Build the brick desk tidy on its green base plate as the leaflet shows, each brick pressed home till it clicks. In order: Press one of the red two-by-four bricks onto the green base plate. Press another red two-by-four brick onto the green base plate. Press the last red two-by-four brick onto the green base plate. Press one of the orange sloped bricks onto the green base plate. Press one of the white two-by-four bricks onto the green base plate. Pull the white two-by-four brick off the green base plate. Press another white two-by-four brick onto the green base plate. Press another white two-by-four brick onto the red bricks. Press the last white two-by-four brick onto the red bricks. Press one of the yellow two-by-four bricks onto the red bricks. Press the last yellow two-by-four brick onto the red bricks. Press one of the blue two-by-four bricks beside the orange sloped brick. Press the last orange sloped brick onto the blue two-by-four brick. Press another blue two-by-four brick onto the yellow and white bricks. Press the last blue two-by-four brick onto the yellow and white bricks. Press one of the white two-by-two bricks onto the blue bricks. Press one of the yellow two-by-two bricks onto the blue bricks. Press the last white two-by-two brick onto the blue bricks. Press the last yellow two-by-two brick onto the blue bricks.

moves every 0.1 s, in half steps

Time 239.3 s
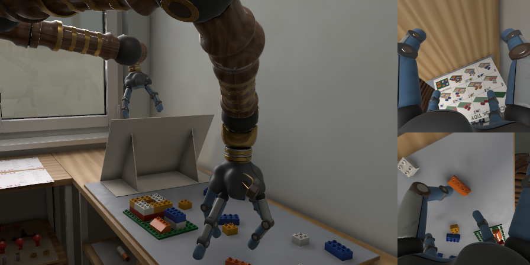C510 R525594457499600501418499557071t500455679i645500658m500545679r358500661e496471372 L441551690520597486560499580195t500610679i610500679m500390679r390500679e438486597

R525542462499492498500r497500497e497522497
R510526486r497500497
Rr496500496
Rr497500497
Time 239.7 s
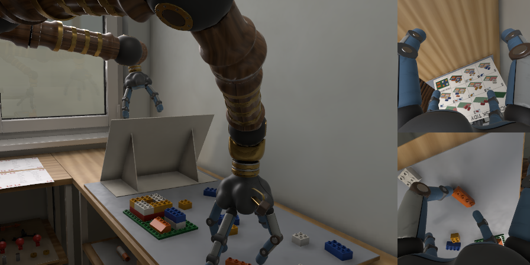C510 R527599454500600500416499555071t500455679i646500657m500545679r359500662e495473371 L441551690520597486560500580195t500610679i610500679m500390679r390500679e438486596

Rr497500497
hold
Rr497500497
Rr497500497
R497498503r497500497
Rr497500497
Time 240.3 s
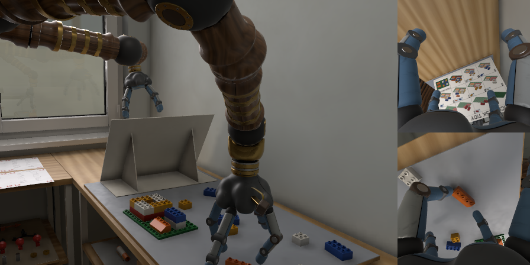C510 R527599454500600500417500555071t500455679i646500657m500545679r362500664e495473371 L441551690520597486560499580195t500610679i610500679m500390679r390500679e438486596

Rr496500497
hold
hold
R498518501r495500496
